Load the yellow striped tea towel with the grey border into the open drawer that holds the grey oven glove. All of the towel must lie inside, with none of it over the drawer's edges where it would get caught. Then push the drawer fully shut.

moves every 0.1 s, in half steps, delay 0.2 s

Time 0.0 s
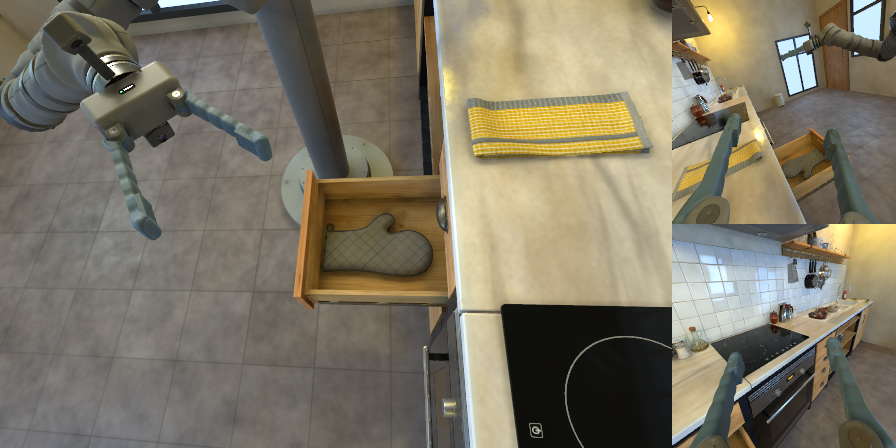C564 R452576292566511426427488433124e338606363 L526607431461507408417541539124e515658541

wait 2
R499498496499500498500
R500494492500502492500
R498490486500502487500
R498486482500502481500
R497482478500502475500
R498480473499502471500
R499478471500502466500
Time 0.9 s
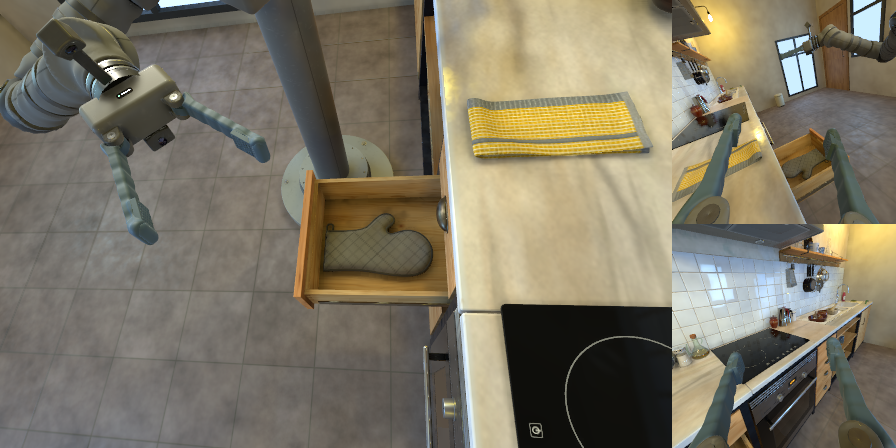C564 R452574289566506425425494434124e339608364 L526607431461507408417541539124e515658541

R503476470499500463500
R510476472498498459500e530548497
R516478476499494456500e537552497
R525482480498490454500e542554495
R535486485498486454500e550558493
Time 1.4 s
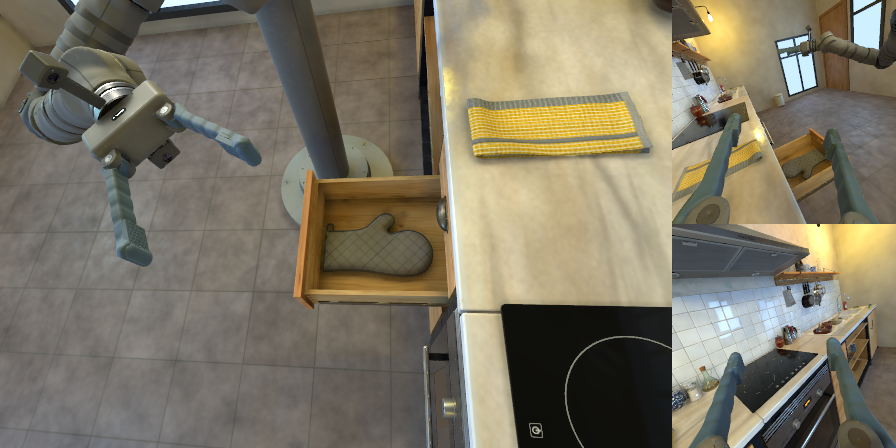C564 R453569283565487425427514434124e345618363 L526607431461507408417541539124e515658541

R550496493497480457500e558560492
R568504502496474461500e568562489
R590514514497468465500e577560486
R612522530497462470500e587556483
R636528547499456475500e595552481
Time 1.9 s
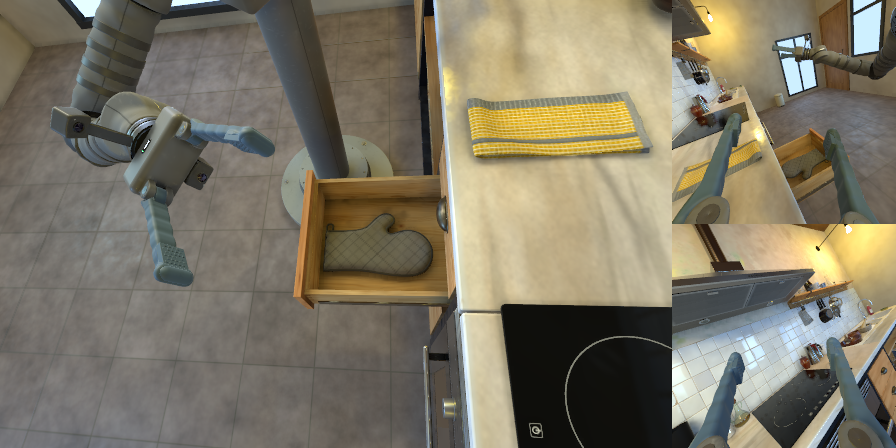C564 R463567281567465435445535424124e358631361 L526607431461507408417541538124e515658541

R658534570499448484500e602544478
R678538593497442490500e610536476
R692544618497436499500e614526475
R704552643496432508500e619514471
R709560665495428518500e623502470
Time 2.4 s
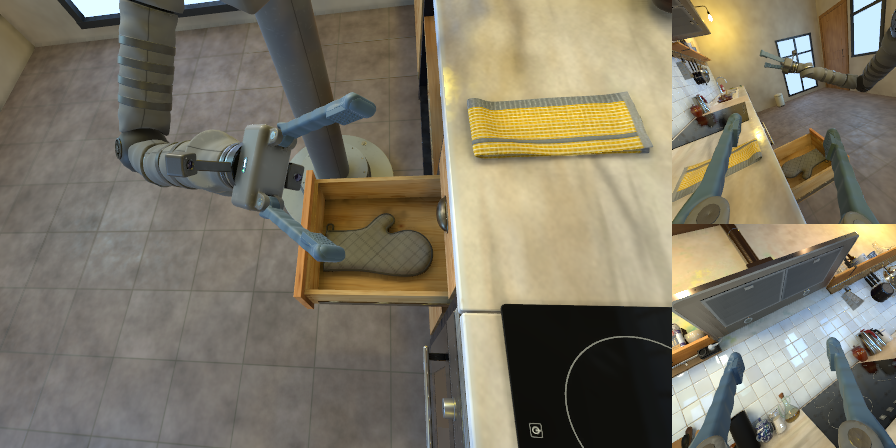C564 R496574294579452463482540410124e381641357 L526607431461507408417541539124e515658541

R706570682494428527500e624490469
R696580696491430538500e624478469
R681594701488434548500e623466470
R661606697484438557500e621456470
R638618685482446562500e617446474
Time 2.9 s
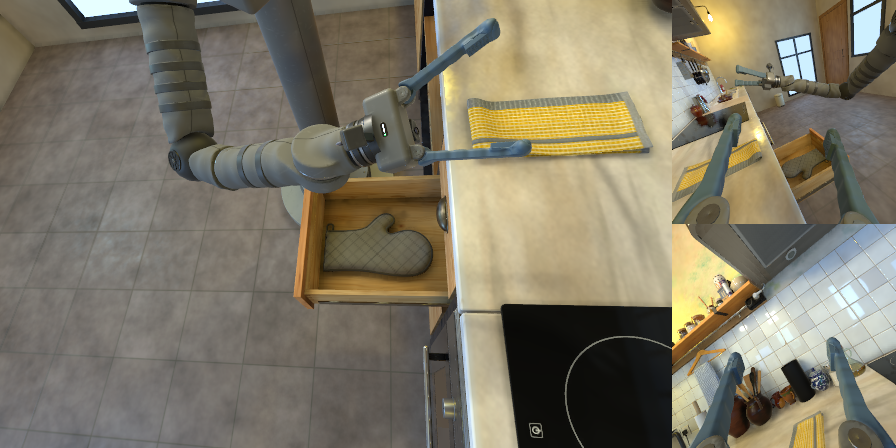C564 R541588332593466511524538411124e410640351 L526607431461507408417541539124e516658541

R615626665477456568500e612438477
R592630639474466569500e607432481
R572630607468476571500e602428485
R553626576465486570500e595424489
R539616542462498566500e586422494
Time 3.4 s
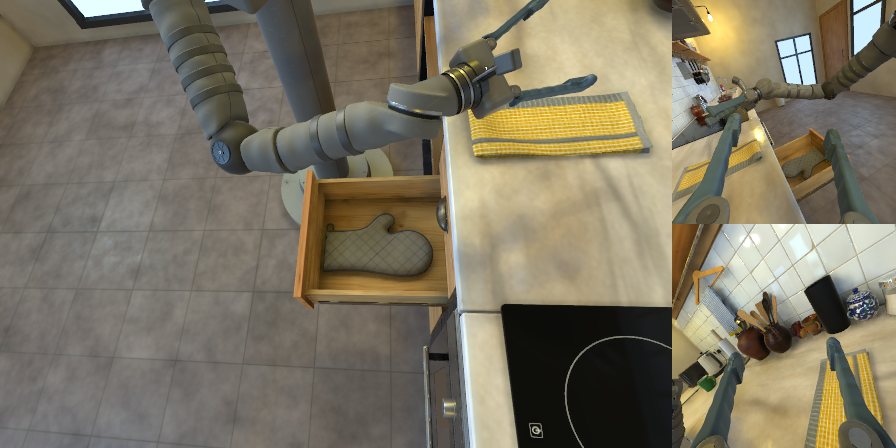C564 R569614370587515547538541417124e435628348 L526607431461507408417541539124e515658541

R527604512460506561500e578424496
R519586488461512554500e571426501
R513568469460518546500e562430504
R509550455462522539500
R505536450464522532500
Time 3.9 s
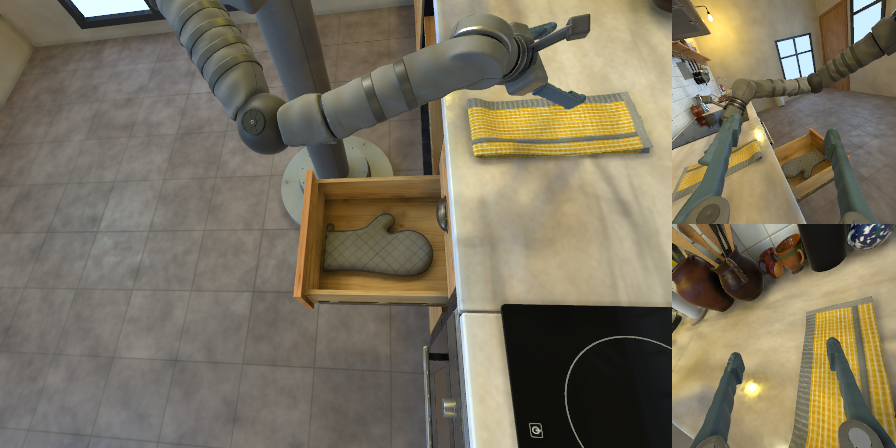C564 R577638377569564535520530407124e452612347 L526607431461507408417541539124e515658541

R502522447467522527500
R501512449471520520500
R501504456475518514500
R499502465482514510500
R501500477487510506500
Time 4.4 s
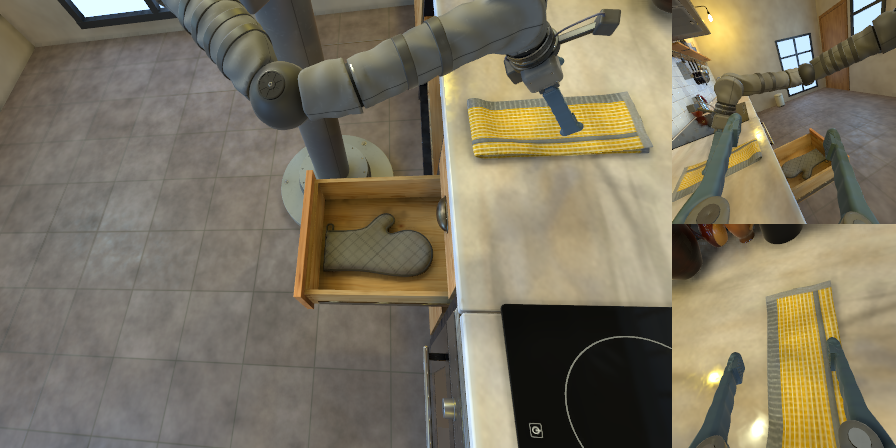C564 R578645366556583506500508400124e460601348 L526607431461507408417541539124e515658541

R500500485493506504500
hold
hold
hold
R500500500500500500479
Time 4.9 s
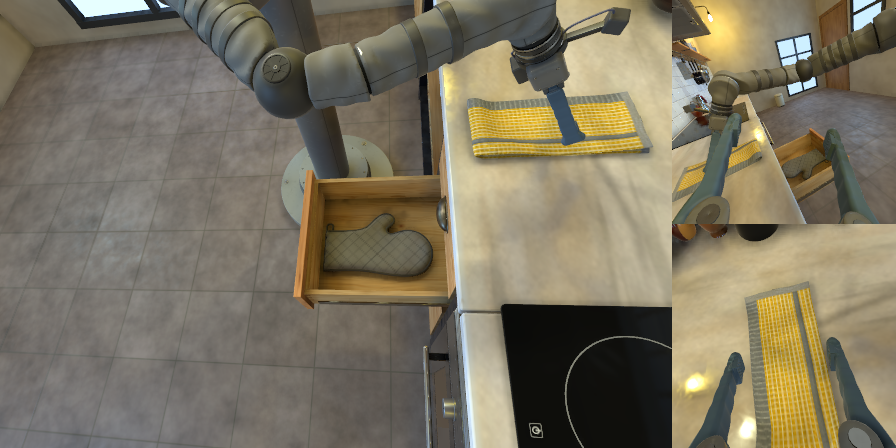C564 R578645362553585497494500400124e462598349 L526607431461507408417541539124e515658541

R501504502
R501508502
R501514502
R500514500
R500514500
R500512500
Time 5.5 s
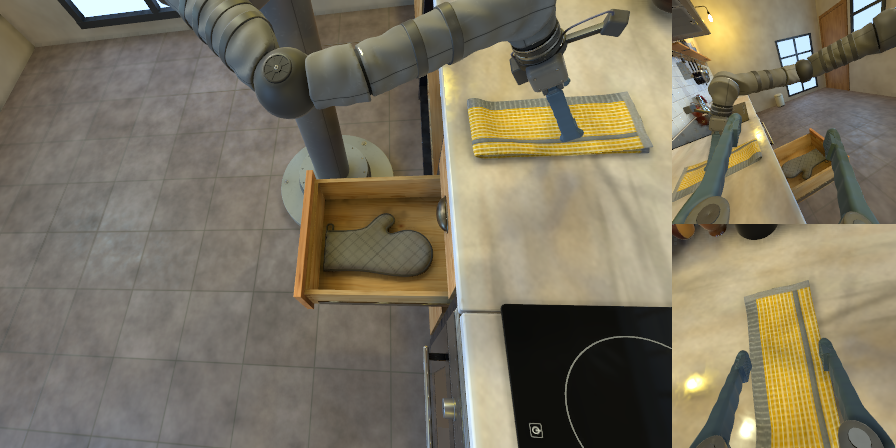C564 R578646362553585497494500400103e462599349 L526607431461507408417541539124e515658541

R500514500
R500514500
R500514500
R500514500
R500514500
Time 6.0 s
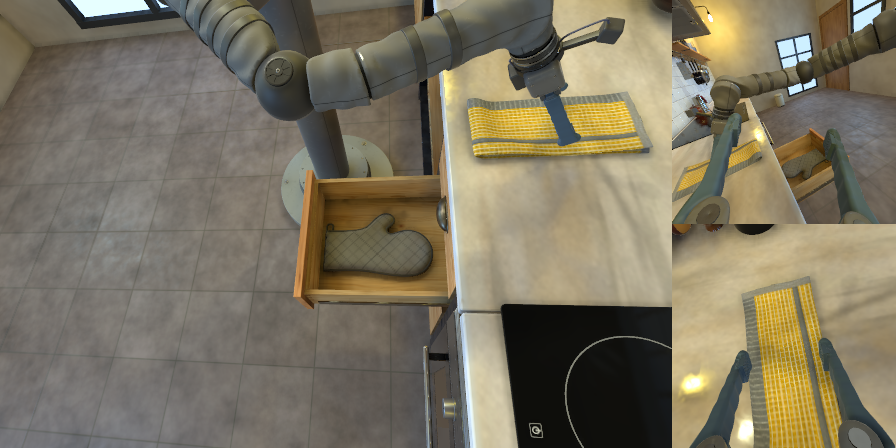C564 R578649362553585497494500400103e462601349 L526607431461507408417541539124e515658541

R500514500
R500512500
R500514500
R500514500
R501514502
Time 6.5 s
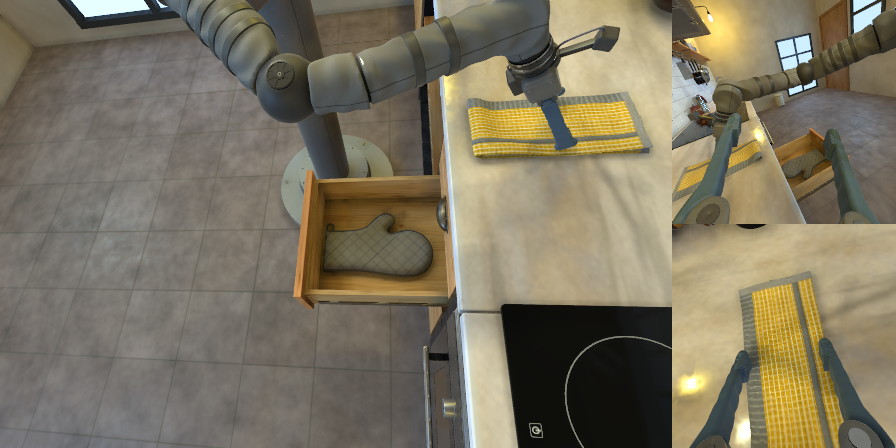C564 R578652362553585497494500400103e461602350 L526607431461507408417541539124e515658541

R501514502
R500514500
R500500500
hold
hold
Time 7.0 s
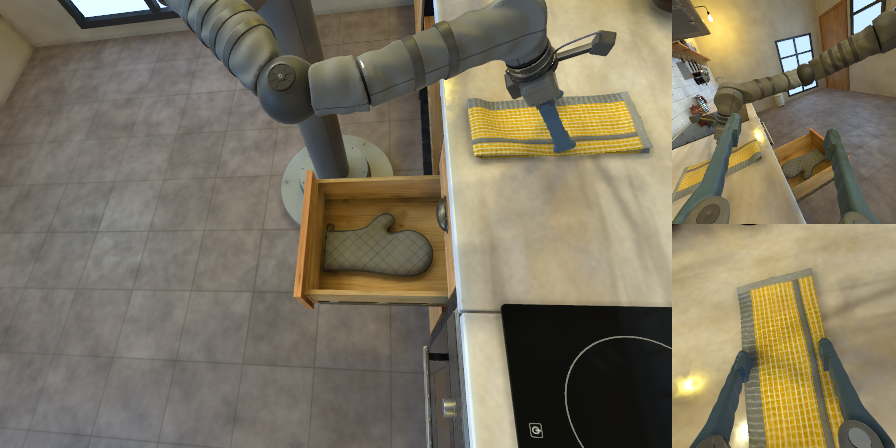C564 R578654362553585496494500400103e461603350 L526607431461507408417541539124e515658541

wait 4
R500504500
R500508500
hold
R500508500500500500460
R500510500500500500490
R498508501500500500490
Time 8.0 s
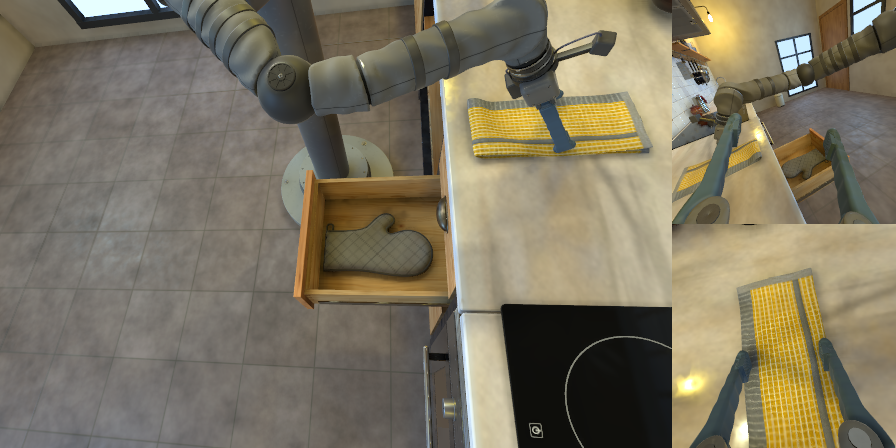C564 R578654362553585496494500400103e461603350 L526607431461507408417541539124e515658541

R500508500500500500490
R500510500
R500510500501500502490
R500510500501500502490
R500508500501500502490
hold
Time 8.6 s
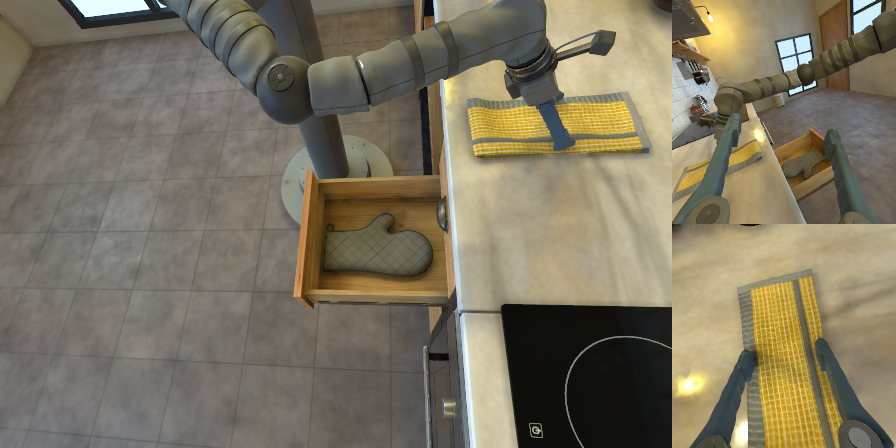C564 R578653362553585497494500400094e461603350 L526607431461507408417541539124e515658541

R500508500500500500490
R500510500500500500490
R498508501500500500490
R498508501501500502490
R497508499501500502490
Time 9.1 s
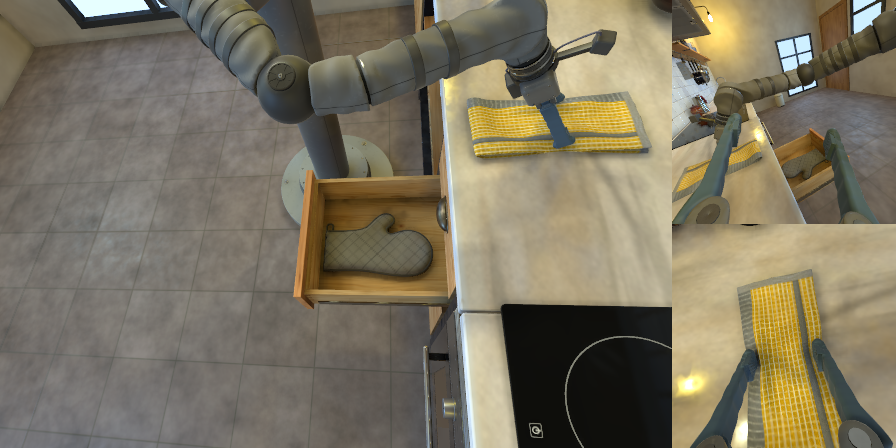C564 R578653362553585496494500400078e461603350 L526607431461507408417541539124e515658541

R499508498501500502490
R500508500500500500490
R500508500500500500490
R500508500500500500490
R499508498500500500490
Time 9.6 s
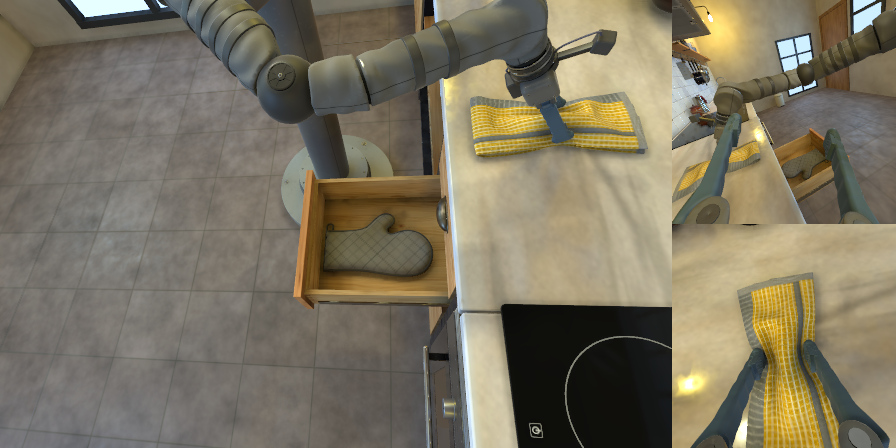C564 R578653362553585497494500400056e461603350 L526607431461507408417541539124e515658541

R500508500501500502490
R500508500501500502490
R500508500501500502490
R498508501500500500490
R498506501500500500490
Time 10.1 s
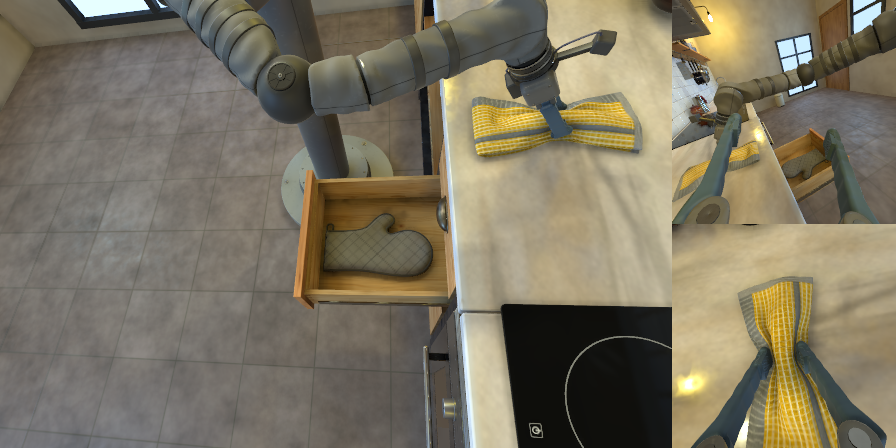C564 R578653362553585497494500400033e462603350 L526607431461507408417541539124e515658541

R500508500500500500490
R500508500500500500490
R500508500500500500490
R500508500500500500490
R500508500501500502491
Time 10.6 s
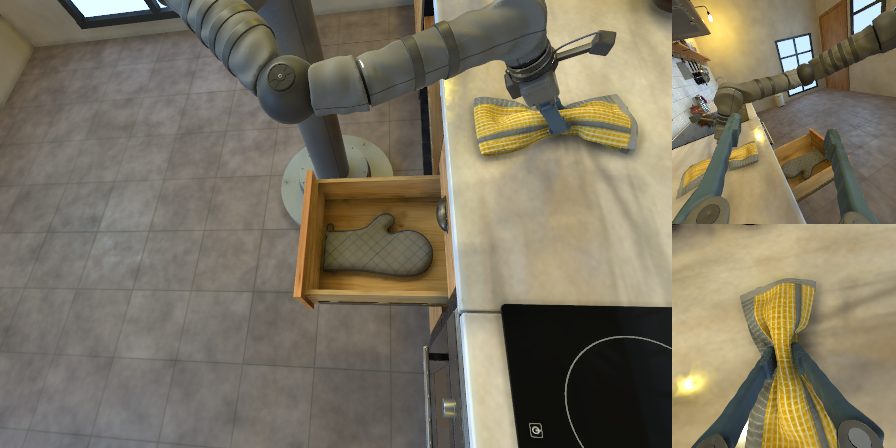C564 R578654362553585497494500400018e461603350 L526607431461507408417541539124e515658541

R500508500501500502492
R500508500501500502492
R500508500500500500492
hold
hold
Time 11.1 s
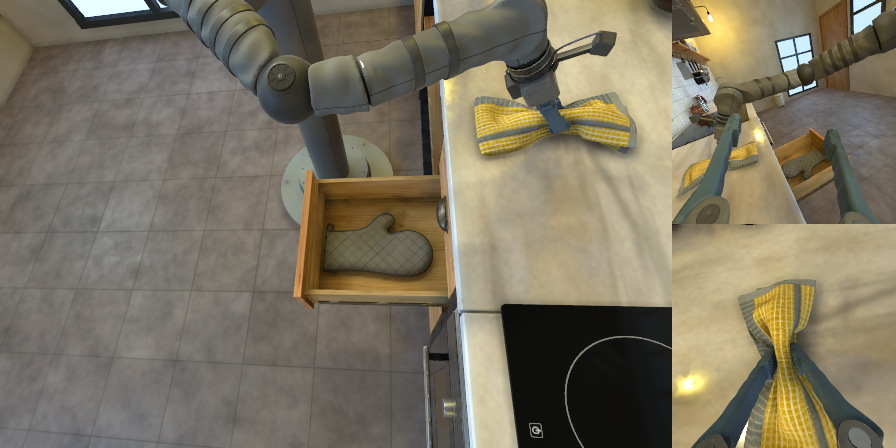C564 R578654362553585497494500400016e461603350 L526607431461507408417541539124e515658541

hold
hold
R500492500
R498478501
R498452501
R496426499
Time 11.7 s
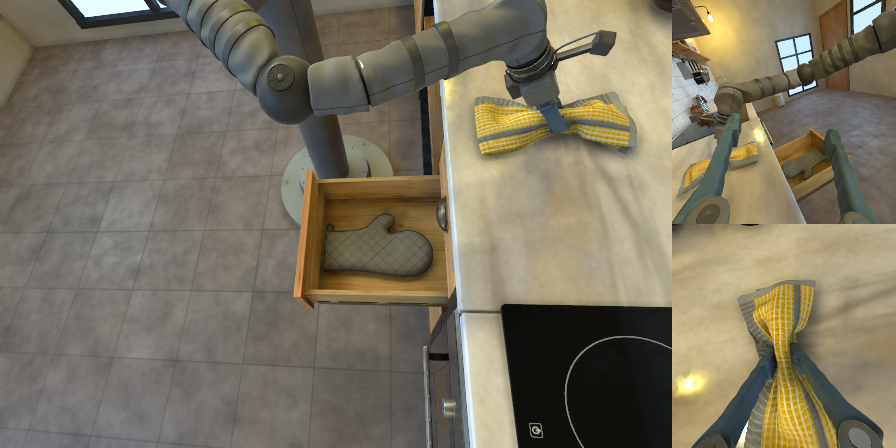C564 R578652362553585497494500400015e461602350 L526607431461507408417541539124e515658541

R486400494
R474388491
R465392488
R460406487
R465432488
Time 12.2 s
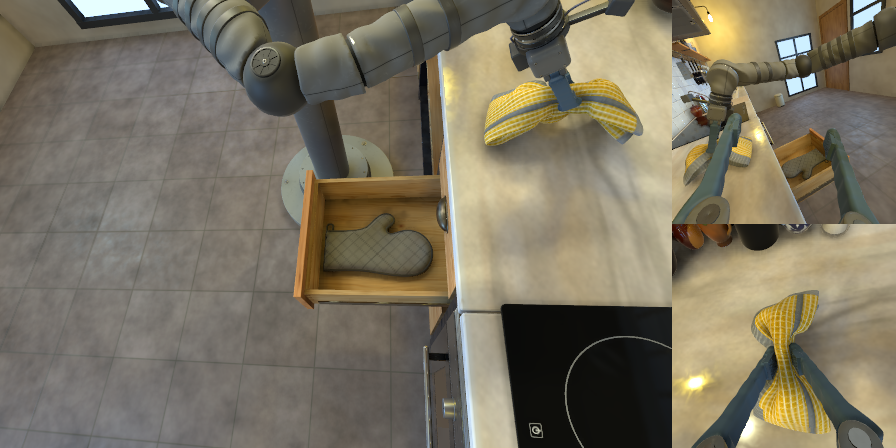C564 R574632361553585496494500400015e459591345 L526607431461507408417541539124e515658541

R472452490
R484474497
hold
hold
hold
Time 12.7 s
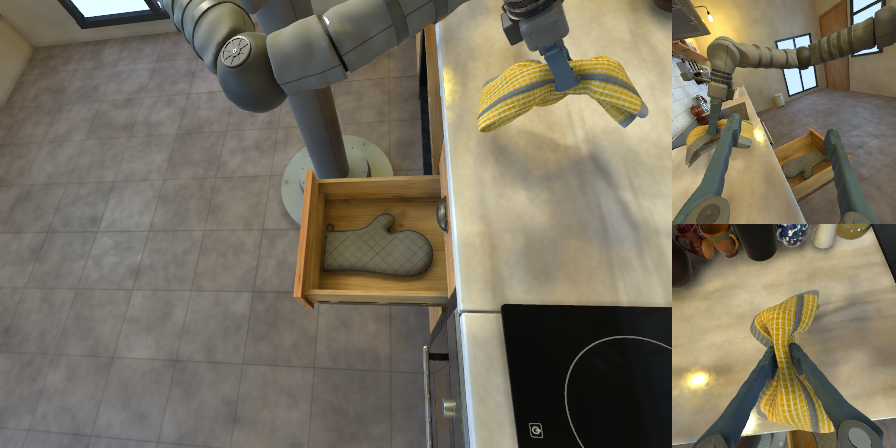C564 R569622359553585497494500400015e455585341 L526607431461507408417541539124e515658541

hold
hold
hold
hold
hold
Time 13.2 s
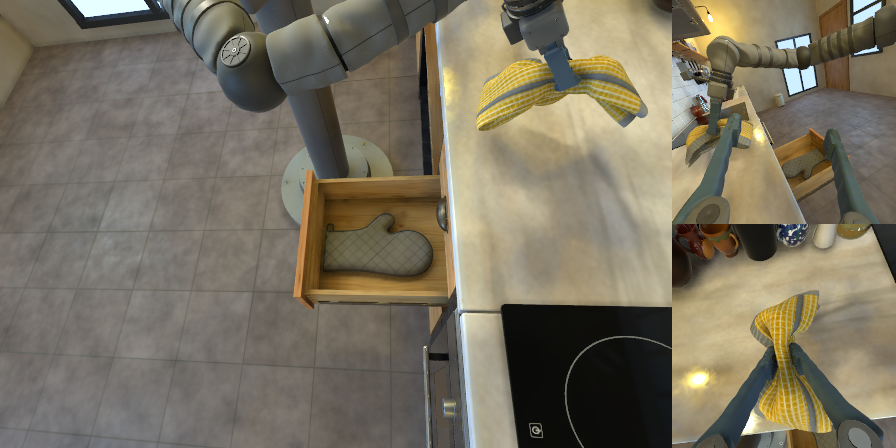C564 R569622359553585497494500400015e455585341 L526607431461507408417541539124e515658541

hold
hold
hold
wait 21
R486500496
R470502491
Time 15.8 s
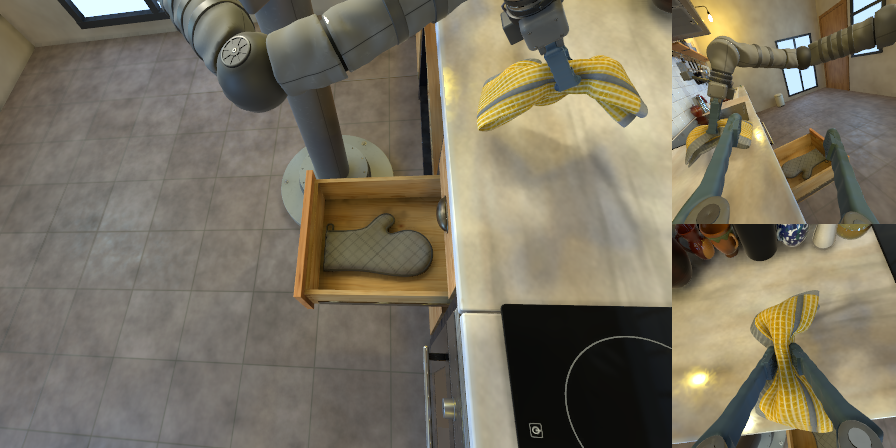C564 R569622359553585497494500400015e455585341 L526607431461507408417541539124e515658541

R444502482
R423502476501500502500
R401502471
R387504466
R377504463
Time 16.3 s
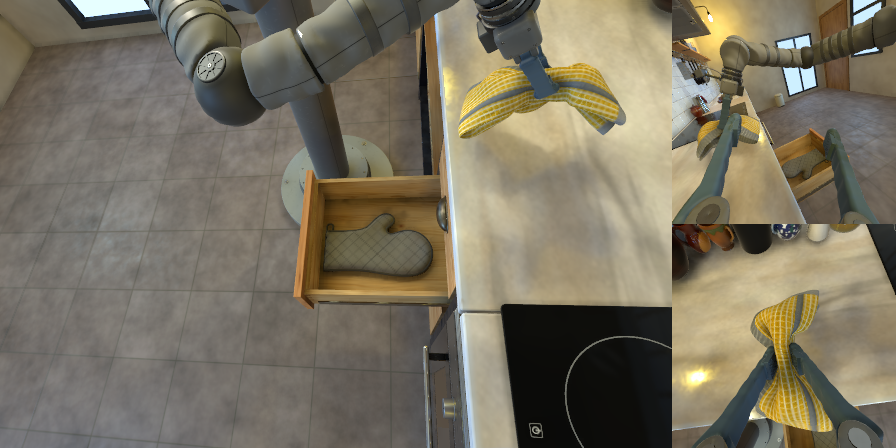C564 R556622355553585496494500400015e443586335 L526607431461507408417541539124e515658541

R375504464
R375504464501500504500
R375504464
R373504462
R373506462
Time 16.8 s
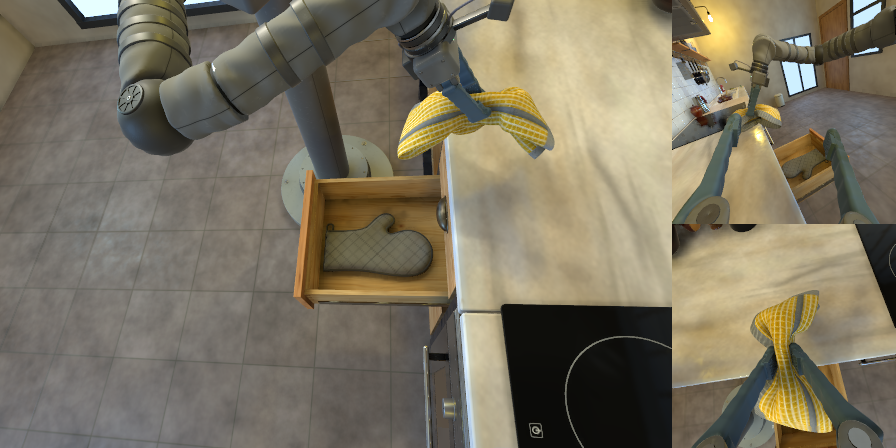C564 R529623347552585496494500400015e416587328 L526607431461507408417541539124e515658541

R375512464
R378524465
R384542465501500504500
R392560469
R410582474
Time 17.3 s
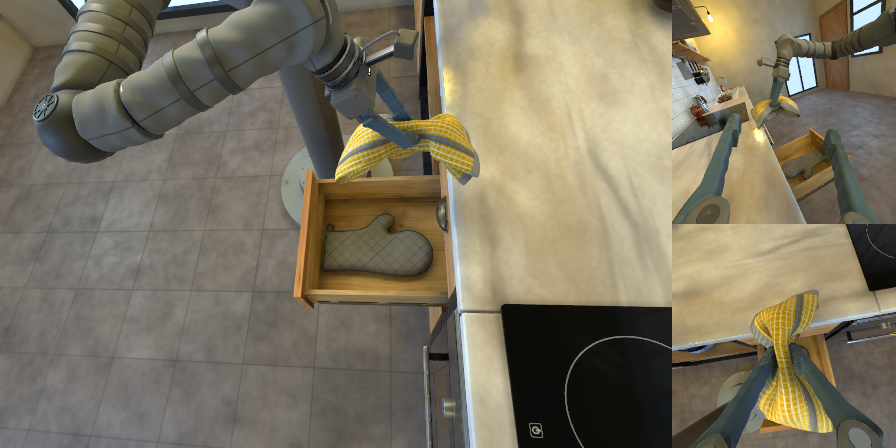C564 R502627339552585497494500400015e387587329 L526607431461507408417541539124e515658541

R426598479
R447614483501500502500
R465622490
R479628494
R491628499
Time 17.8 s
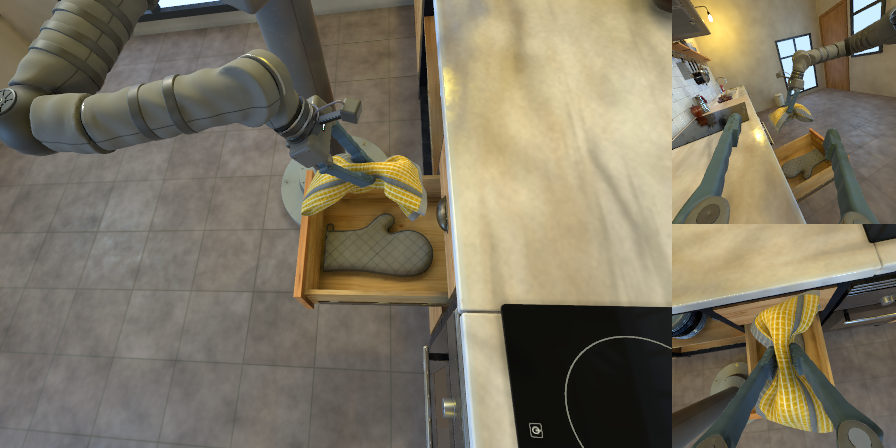C564 R486649335550586498494501400015e370588335 L526607431461507408417541538124e515658541

R496630499499500503500
R498630501
R498630501
R500630500
R500630500
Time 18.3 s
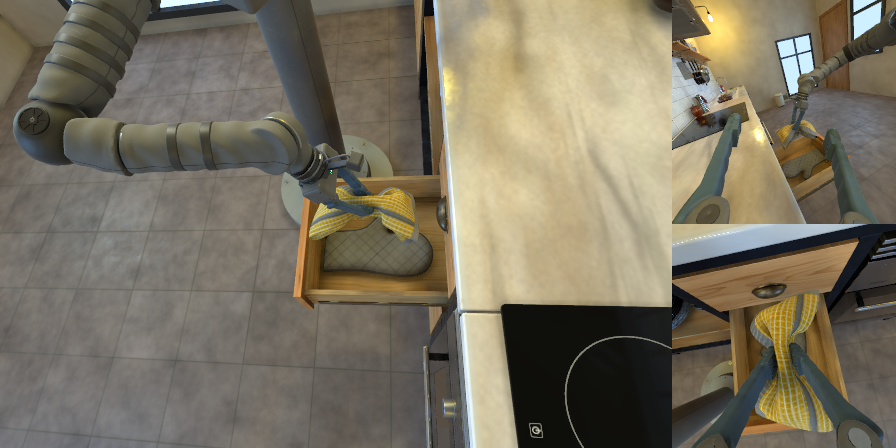C564 R485678334549587498494501400015e373598335 L526607431461507408417541538124e515658541

R500628500
R500622500
R503614501e533554511
R506600500499502503500
R510586499
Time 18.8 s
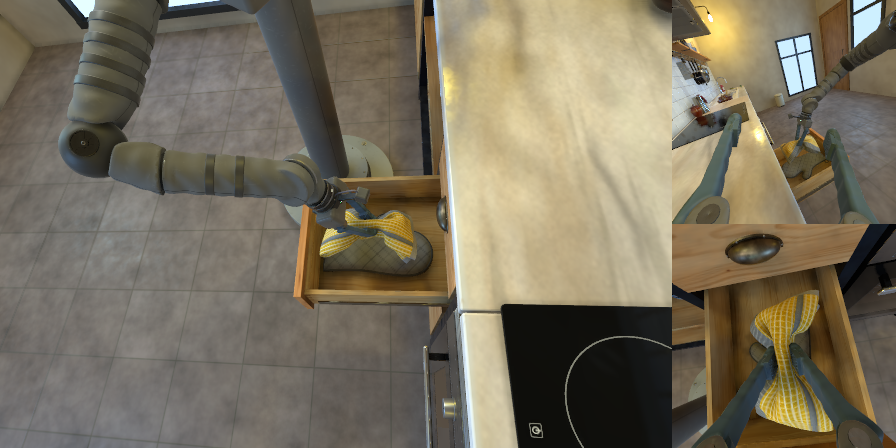C564 R486706334549587498494501400015e379611337 L526607431461507408417541538124e515658541

R515578500
R516574499
R518572498
R518570498
R518560498
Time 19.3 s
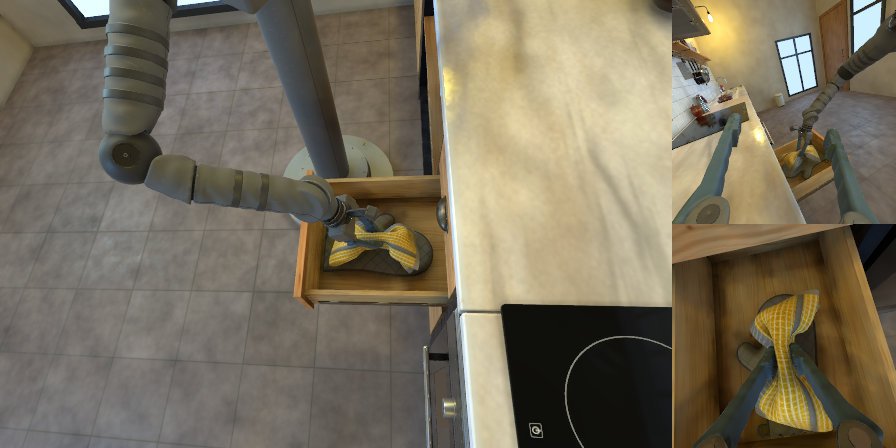C564 R489724334548587497493500400015e387621340 L526607431461507408417541538124e515658541

R515546500
R508528500
hold
hold
hold
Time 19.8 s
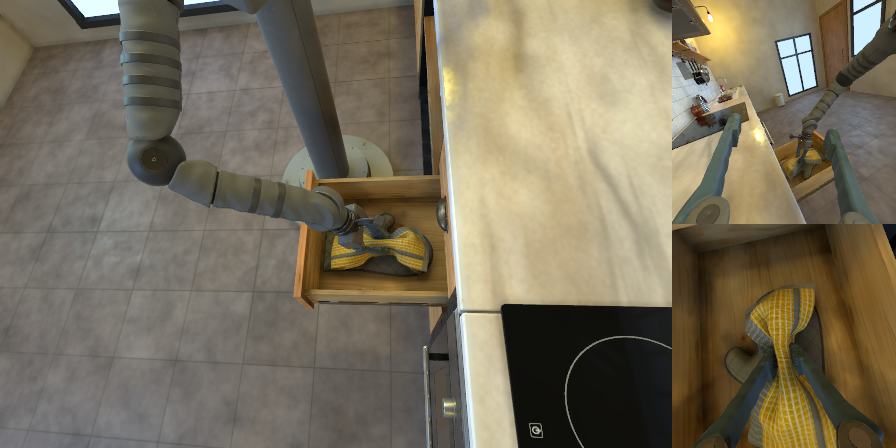C564 R492733334549587497493500400015e392627342 L526607431461507408417541538124e515658541

hold
R498506501
R498510501
R498514501
R498516501500500500500
R498520501
R498498501
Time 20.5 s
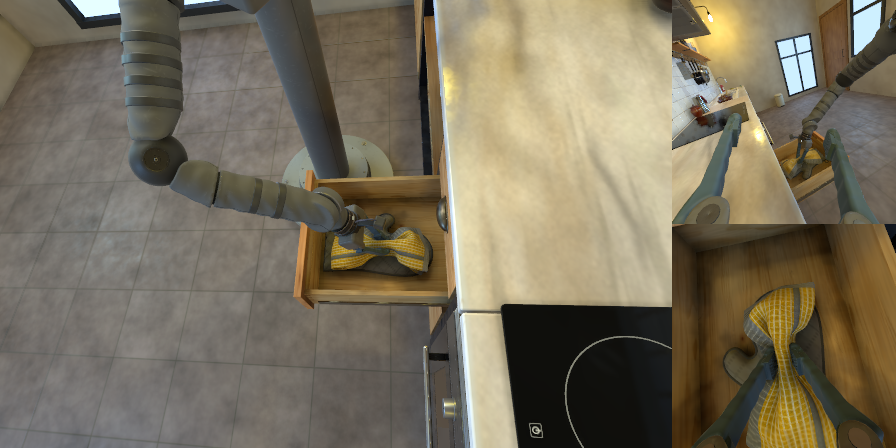C564 R492734334549587497493500400015e393628343 L526607431461507408417541538124e515658541

hold
hold
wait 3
R498502501500500500523
R496502501500500500540
R496502501500500500540
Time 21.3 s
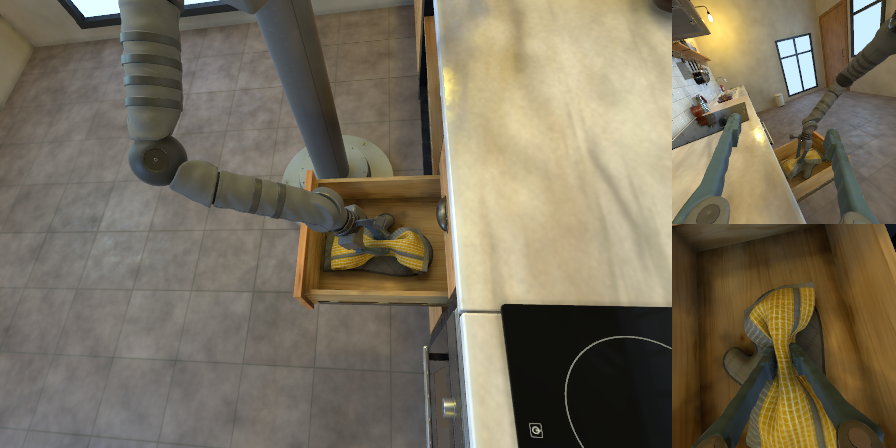C564 R492734334549587497493500400015e392628343 L526607431461507408417541539124e515658541

R496502501500500500540
R497502499500500500540
R497502499500500500540
R497500499500500500540
R496500501500500500540
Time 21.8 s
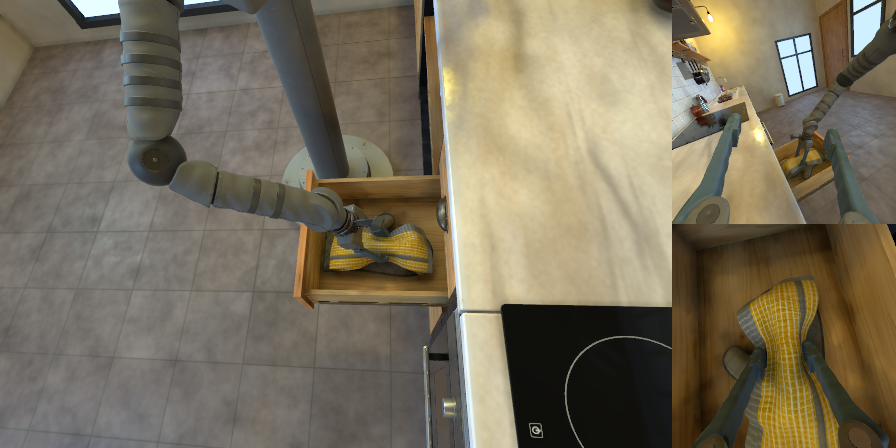C564 R491734334549587497493500400055e392628343 L526607431461507408417541539124e515658541

R496500501500500500540
R496498501500500500524
R496486499499500498500
R492472500501500496500
R485446500500500494500
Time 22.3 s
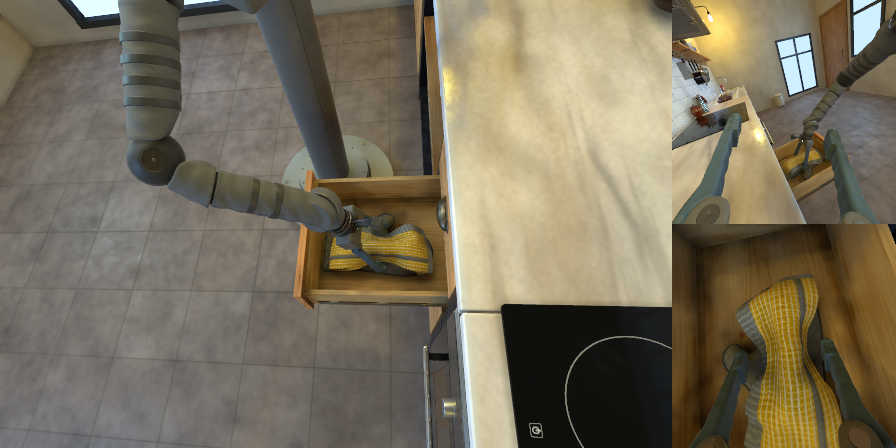C564 R490734334549587497493500400114e391627343 L526607431461507408417541539124e515658541

R479424500500500492500
R473400500499498490500
R465388503500500487500
R451388505500498485500
R433396508501500483503
